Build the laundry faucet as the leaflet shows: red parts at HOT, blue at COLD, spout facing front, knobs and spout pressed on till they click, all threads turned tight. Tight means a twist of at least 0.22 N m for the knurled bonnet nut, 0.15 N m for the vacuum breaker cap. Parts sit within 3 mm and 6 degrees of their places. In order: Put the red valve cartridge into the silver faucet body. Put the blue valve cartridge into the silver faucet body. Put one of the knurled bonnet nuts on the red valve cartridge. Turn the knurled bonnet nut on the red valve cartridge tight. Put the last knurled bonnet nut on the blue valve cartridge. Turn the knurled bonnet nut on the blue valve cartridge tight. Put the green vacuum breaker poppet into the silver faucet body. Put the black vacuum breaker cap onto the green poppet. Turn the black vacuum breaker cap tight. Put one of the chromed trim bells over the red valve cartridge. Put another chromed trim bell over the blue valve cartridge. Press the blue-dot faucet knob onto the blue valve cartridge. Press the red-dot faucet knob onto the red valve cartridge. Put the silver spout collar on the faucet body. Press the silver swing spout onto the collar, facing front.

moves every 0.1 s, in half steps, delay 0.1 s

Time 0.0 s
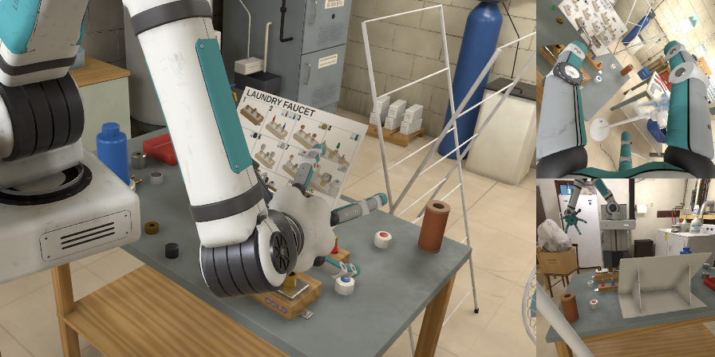C527 R521599408539531587589513456158t500410647i585472647m553573647r447573647l415472647e457493388

hold
R500504502
R500514502e500516500
R498528500e498530502
R498540500e500540500
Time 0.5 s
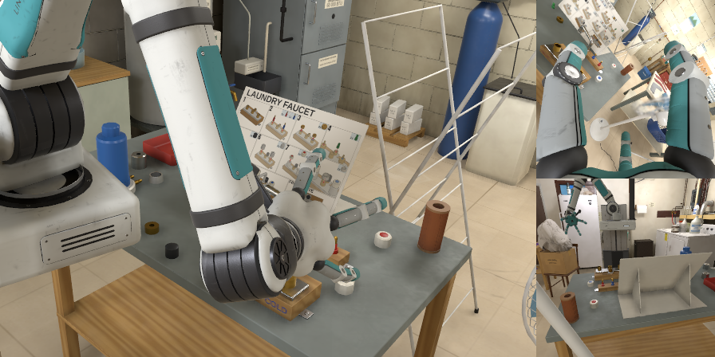C527 R521602408539531587589513456158t500410647i585472647m553573647r447573647l415472647e457494387

R500550502e507546495
R500550502e505546495
R500542500e500542500
R498540500e498540500
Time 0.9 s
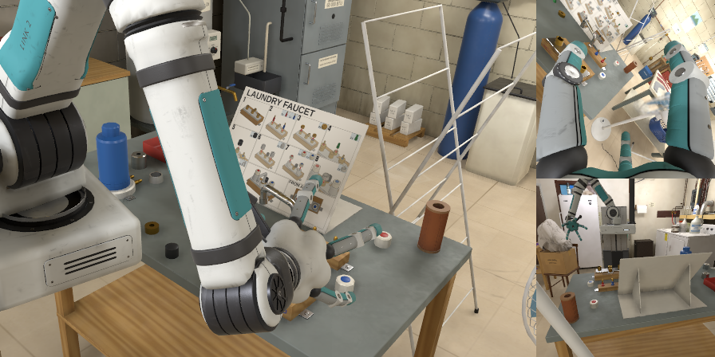C527 R521613408539530587589513456158t500410647i585472647m553573647r447573647l415472647e458504387

R498538502e500540502
R498540502e500540500
R500540502e500540500
R500538500e500540500
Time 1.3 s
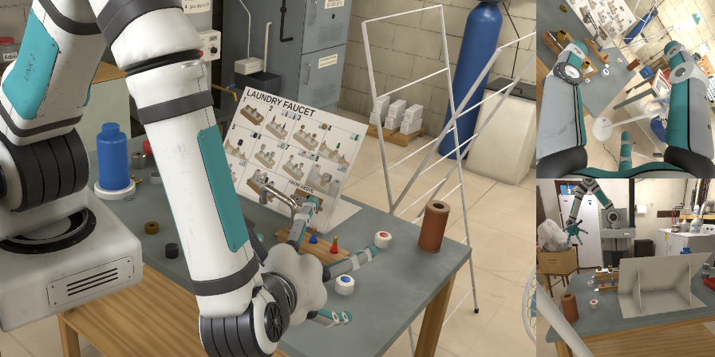C527 R521622408539531587589513456158t500410647i585472647m553573647r447573647l415472647e458513387

R500536500e498538502
R498532502e495536505
R498520502e490528508
hold
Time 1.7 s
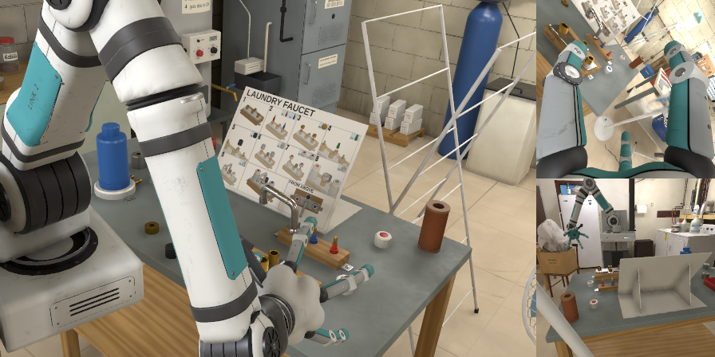C527 R521629408539531587589513456158t500410647i585472647m553573647r447573647l415472647e458522387

hold
hold
hold
hold
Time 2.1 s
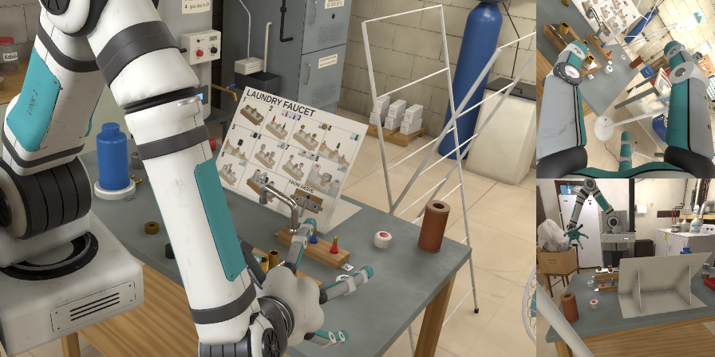C527 R521629408539531587589513456158t500410647i585472647m553573647r447573647l415472647e457523388

R502504511498494502500t500502500i498501500m499498500r501498500l502501500
R504510519493486503500t500506500i494502500m497495500r503495500l506502500
R507514528491480502500t500509500i492503500m495493500r505493500l508503500
R510516533489478502500t500510500i490503500m494492500r506492500l510503500
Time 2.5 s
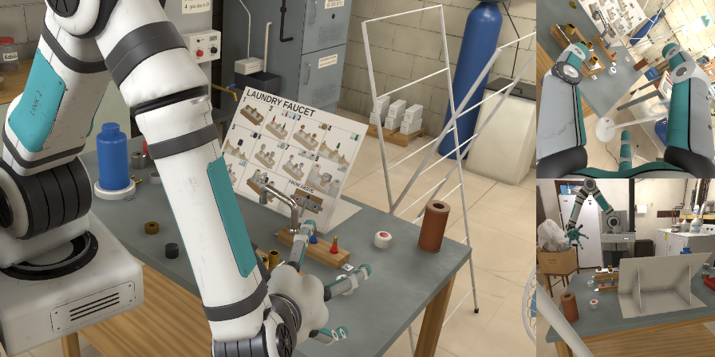C527 R522631411532534589592513462155t500414647i581474647m551569647r449569647l419474647e458524388

R509516535487476504500t500509500i490503500m494492500r506492500l510503500
R507516534485474503500t500507500i490503500m494491500r506491500l510503500
R507516534485474503500t500506500i490503500m494491500r506491500l510503500
R509516535485474503500t500505500i490503500m493491500r507491500l510503500
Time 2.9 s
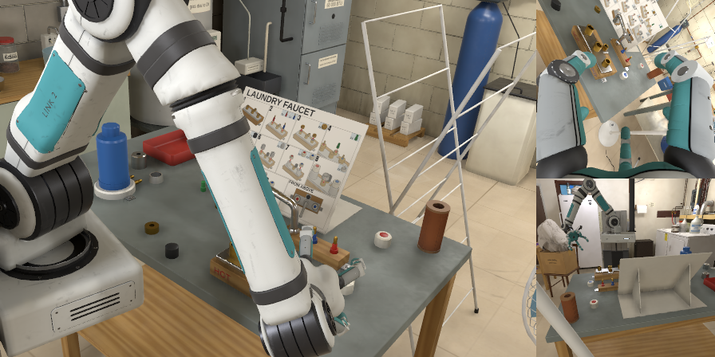C527 R523635418514543589597512479131t500426647i569477647m543559647r457559647l431477647e463525392

R509516535485476501500t500506500i490503500m493491500r507491500l510503500
R510516533486476499500t500507500i490504500m493491500r507491500l510504500
R510516533486476499500t500508500i489504500m493491500r507491500l511504500
R510516533486476499500t500509500i489504500m493491500r507491500l511504500
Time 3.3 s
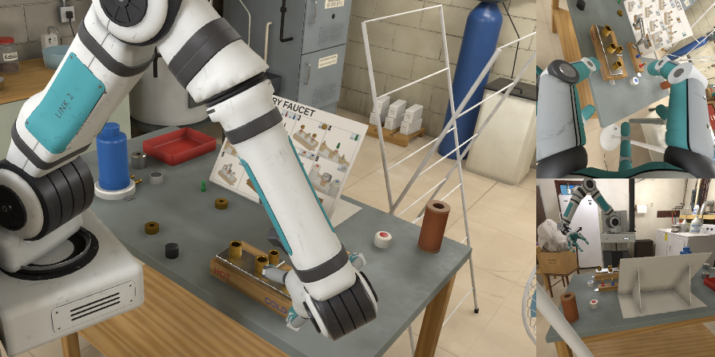C527 R525639425499551586599512494111t500432647i559481647m536549647r464549647l441481647e468526397

R509516535484476499500t500509500i489503500m493491500r507491500l511503500
R511516535484476499500t500509500i489503500m493491500r507491500l511503500
R511514535484476497500t500508500i489504500m493490500r507490500l511503500
R511514535484476497500t500509500i489504500m493490500r507490500l511504500
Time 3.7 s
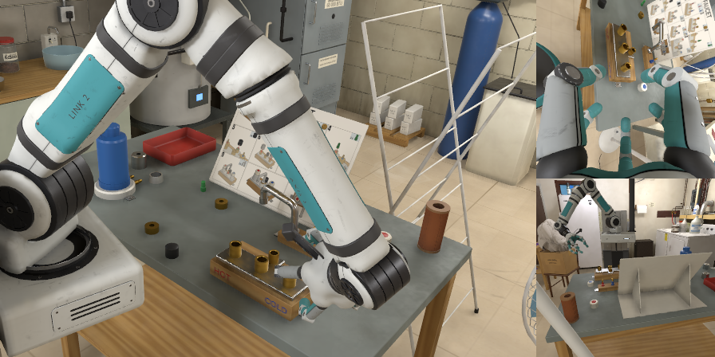C527 R528643432484561578599511511086t500443647i546485647m528539647r472539647l454485647e473528402

R513514535484476497500t500510500i488504500m493490500r507490500l512504500
R515514536485476495500t500511500i488504500m493490500r507490500l512504500
R515514538485478493500t500511499i488504499m493491499r507491499l512504499
R515512538485478493500t500511499i494502499m496495499r504495499l506502499
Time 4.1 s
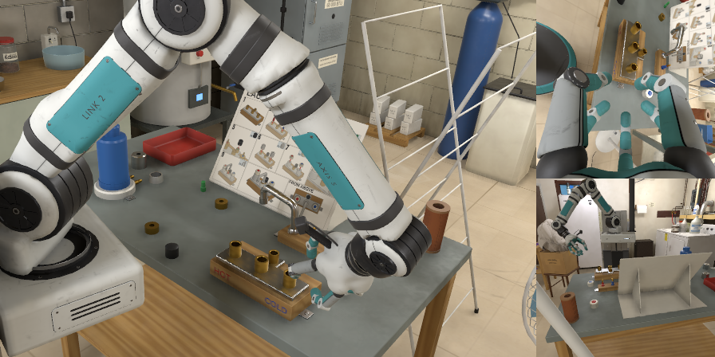C527 R531647440471571564595511530056t500457647i531490647m519526647r481526647l469490647e477530409

R515510540483476493500t500511500i495501500m497496500r503496500l505502500
R514510542484476491500t500512500m499498500r501498500l502501500
R516510542485478491500t500502499i494502498m497495498r503495498l506502498
R516510544486478489500t500511495i481506491m489484491r511484491l519506491
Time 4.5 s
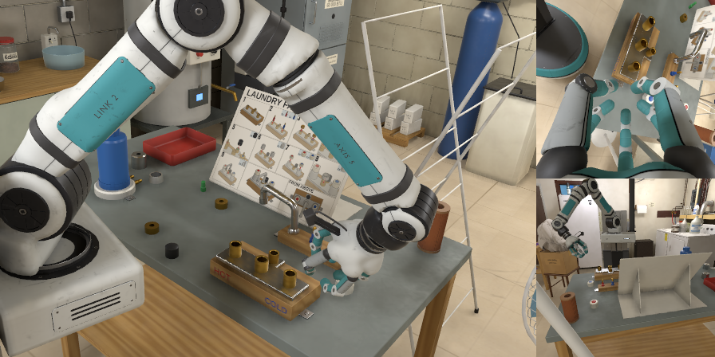C527 R535650449465580549589511545039t500470647i525492647m515522647r485522647l475492647e480532416

R517510546486478489500t500502500i501500500m500501500r500501500l499500500
R517508548486478489500t500503499i498501499m498498499r502498499l502501499
R516508550486478487500t500508497i492503495m495493495r505493495l508503495
R516508554487478485500t500499501i506498502m504505502r496505502l494498502
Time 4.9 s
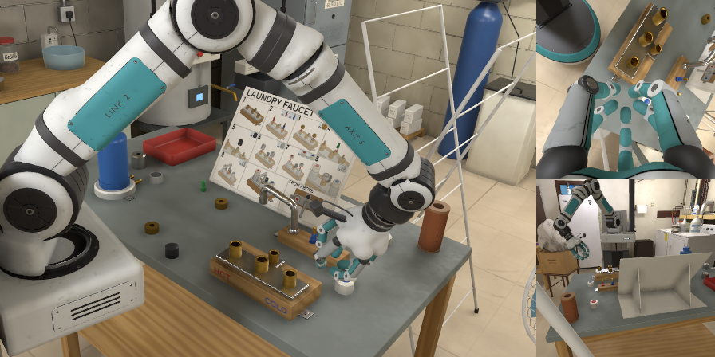C527 R539653459465587534581510558028t500474645i519494644m511516644r489516644l481494644e482534425

R515508556489478485500t500500501i501500501m501501501r499501501l499499501
R517506558489478485500t500495503i511496505m507509505r493509505l489496505
R516504562489480485500t500498502
R514504564489480484500
